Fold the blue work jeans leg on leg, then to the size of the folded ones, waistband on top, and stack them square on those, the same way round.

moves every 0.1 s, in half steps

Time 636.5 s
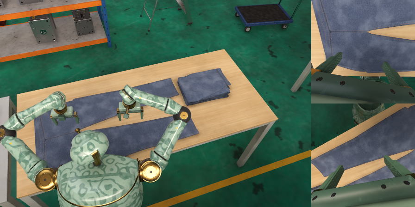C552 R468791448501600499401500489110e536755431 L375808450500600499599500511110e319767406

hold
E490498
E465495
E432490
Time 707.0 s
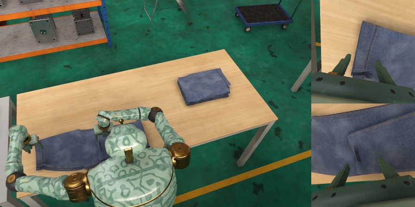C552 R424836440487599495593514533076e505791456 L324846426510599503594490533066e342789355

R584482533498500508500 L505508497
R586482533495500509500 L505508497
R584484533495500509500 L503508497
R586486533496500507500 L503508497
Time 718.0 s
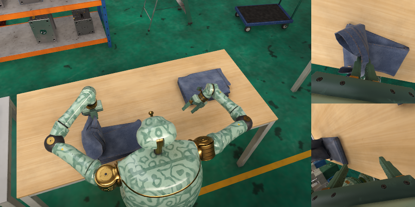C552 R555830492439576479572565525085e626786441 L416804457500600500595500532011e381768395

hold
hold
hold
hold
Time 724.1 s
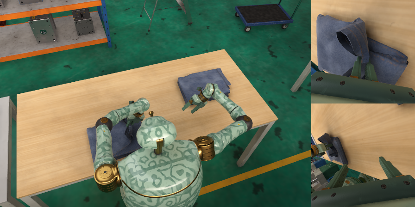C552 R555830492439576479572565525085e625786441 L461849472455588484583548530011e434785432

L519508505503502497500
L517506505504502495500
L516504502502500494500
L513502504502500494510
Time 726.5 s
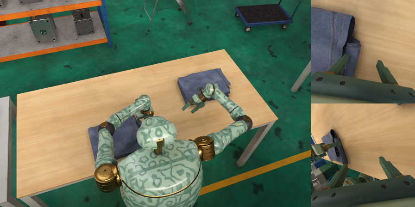C552 R555830492439576479572565525085e625786441 L488850482500600500594501534076e436793431

L523498507
L519494505501500498500
L513478504504500495500
L510464503505502491500
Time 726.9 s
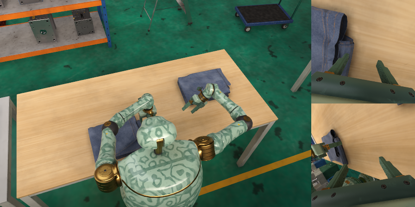C552 R555830492439576479572565525085e625786441 L492848483501600500594499534076e440792432

L501458498503500488500
L489456495503500490503
L474458489505500491500
L462460481503500490500
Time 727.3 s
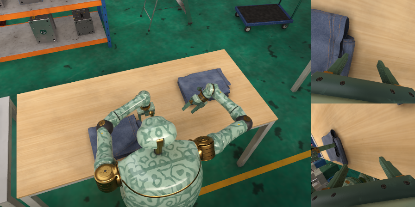C552 R555830492439576479572565525085e625786441 L490838482509600504594490533079e432789431

L447460475502500492500
L439462472502500492500
L459478482
hold
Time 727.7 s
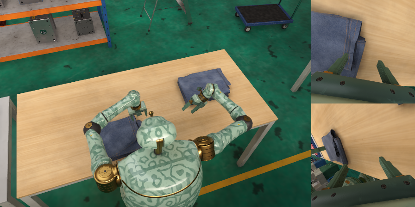C552 R555830492439576479572565525085e626786441 L479831478515599506593484533079e418787427

hold
hold
R491498495 L479494488501500496503e477510487
R483498493499500502500 L456490479502500492500
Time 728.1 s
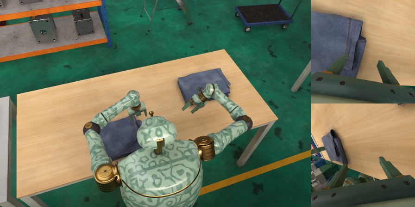C552 R555830492439576479572565525085e625786441 L478831477515599505593484533082e416788426

R473498492499500504500 L437488472505500489500
R467500491499500504503 L424488466506500485500
R462500489499500504500 L418488460505500483500
R458500488499500504500 L416490460505500483504
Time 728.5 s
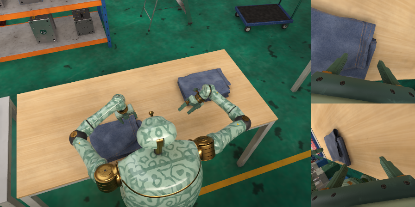C552 R548830490437574478570567524088e624788442 L462828470526596510591472532082e398791413

R456500486499498504500 L418492460505502483500e431524420
R454502485499500504500 L422494461505502483500
R452502486498500506500 L425496462505500483500
R450502486498500506500 L427496465505500483504
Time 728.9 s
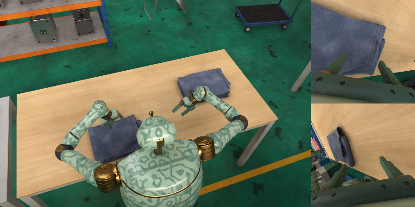C552 R538831487434572477568570524088e621791445 L445827462539591514586459530086e384795395

R448502485499500504503 L431496466505500483500
R448502485499500504500 L435498467505500483500
R443504482498500508500 L437500466507500481500
R439508481498500508500 L437502466507500481500
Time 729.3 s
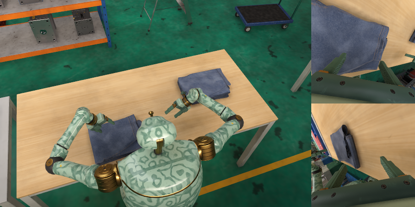C552 R525832483432569476565573523091e617795448 L430826455551584519579446528090e377796378

R431510480498500508500 L435508465505500481500
R425514479498500508500 L436514468505502481500
R424518476497500510500 L441518467507502481500
R425520477497500510500 L445520468507500481500
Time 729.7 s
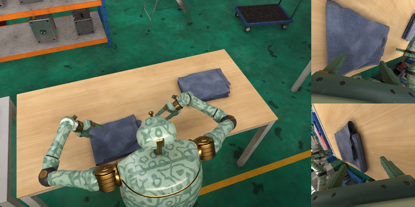C552 R509835479428564474560577521091e609803452 L416829447563574522570433524090e374796363

R429520478498500508500 L454522472505500481500
R435520482498500508500 L462524479505500481500
R446520485498500508500 L474526482505500483500
R458520488498502506500 L485524487506500485500
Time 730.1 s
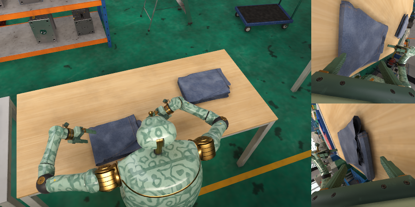C552 R495839474424559472556581520091e600810454 L407835443573563526559422521090e373797356

R466518488499502504500 L492526492505500491500
R470516489499500504500 L497530495502500494500
R475516493 L499532496501500496500
R481516495 L499532496501500496500
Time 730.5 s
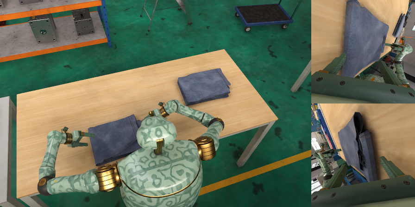C552 R488843472423557472554582519091e595814455 L406841441577558527555418519090e374800355

R488512497 L499526498
R492508498499500502500 L501520498501500498500
R496504499 L501510498
hold
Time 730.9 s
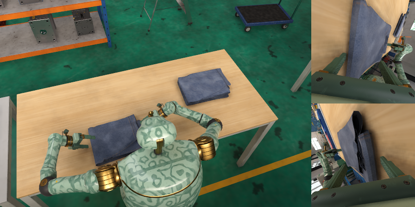C552 R486846472422556472553583519091e593815455 L406846441578556528553417519090e375802355

hold
hold
R497504497 L504504501
R491510495 L508508502
R489512495 L510510503
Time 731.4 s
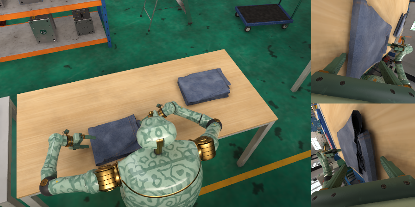C552 R485847471422556472553583519091e592816454 L407847441578556528553417519090e375802355

R489512495 L508510502
R489510495 L508510502
R490510497 L508510502
R494506498 L506506500
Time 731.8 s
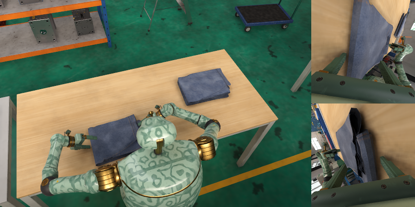C552 R483849471422556472553583519091e590817454 L408849442578556528553417519090e376804356

hold
hold
R490504497 L510504503
R485502494 L515502504
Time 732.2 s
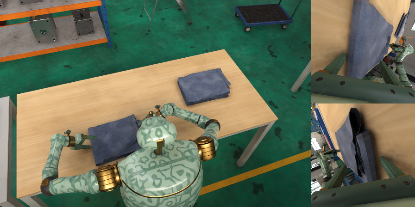C552 R482849471423557472554582519091e590817455 L408849442577557528554418519090e376804356

R481502493 L519502505
R481500493 L517500507
R483500493498500508500 L517498507502500494500
R485498496497502512500 L515498504503500490500
